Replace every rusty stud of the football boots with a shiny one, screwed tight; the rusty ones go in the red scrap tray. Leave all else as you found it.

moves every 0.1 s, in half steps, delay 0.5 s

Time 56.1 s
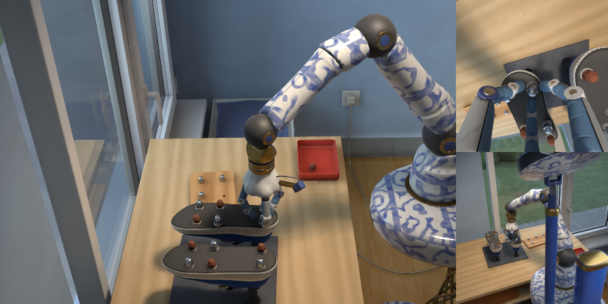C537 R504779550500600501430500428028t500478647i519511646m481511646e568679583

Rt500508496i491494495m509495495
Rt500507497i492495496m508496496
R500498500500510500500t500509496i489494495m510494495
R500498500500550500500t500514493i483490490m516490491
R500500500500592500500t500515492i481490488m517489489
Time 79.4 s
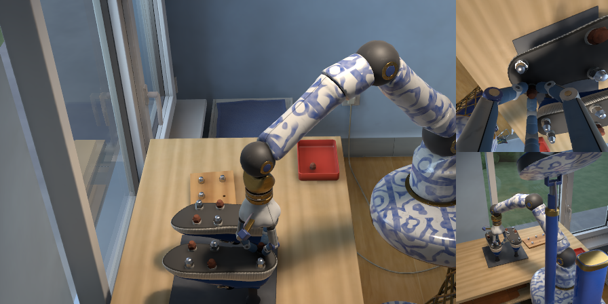C537 R501779526500600500425500566017t500484647i513508647m485509647e565684564

R498498501501382502500i488491492m514494492
R498498501501380502500
R498498501500380500500
R498498501500382500500
R500498500498382501500
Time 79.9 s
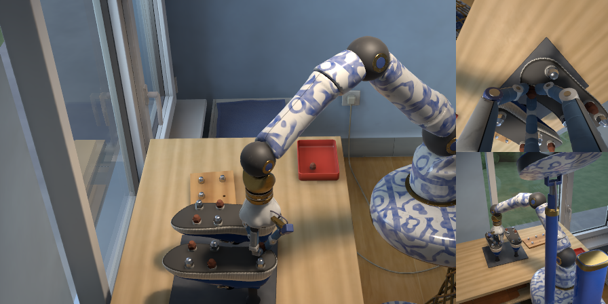C537 R502779526500600500404500473012t500486645i511507645m487507645e562685569

R500496500498382501500e481516531
R498496501500380500500
R498496501501380502500
R500496500499380503500i486490491
R500494500498382501500
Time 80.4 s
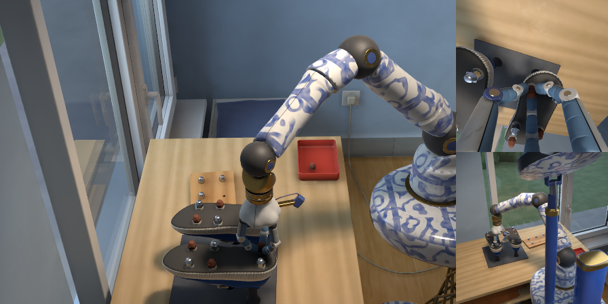C537 R502779526500600500481500402012t500486645i512507645m488507645e558687575

R500494500500382500500
R500492500501390502500
R500492500498430501500
R500494500498472501500
hold
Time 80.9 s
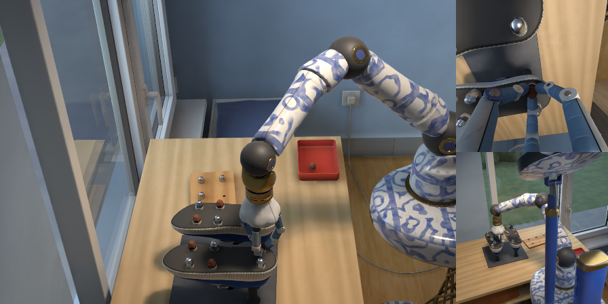C537 R502779526500600500585500448012t500486645i512507645m488508645e553693584

hold
R500496500t500508496i490492494m510494495
R501498502t500503499i496497498m503498498
Rt500499500i501500500m499500500
R500498500502508499500t500499500i501501500m499501500e496504502
